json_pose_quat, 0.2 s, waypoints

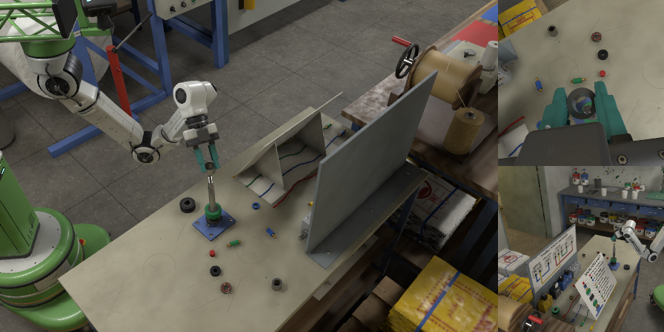R 753 -213 293, 21 -64 -74, -95 -31 0, 31. Base. Camera 792 -1134 1231, 6 70 -72, 100 -8 0
{"arm": {"position": [0.753, -0.213, 0.293], "rotation": [0.210, 0.755, -0.547, 0.293], "gripper": 0.031}, "base": [0.000, 0.000, 0.000]}

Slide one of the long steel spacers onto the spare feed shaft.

{"arm": {"position": [0.750, -0.207, 0.287], "rotation": [0.216, 0.743, -0.563, 0.289], "gripper": 0.000}}
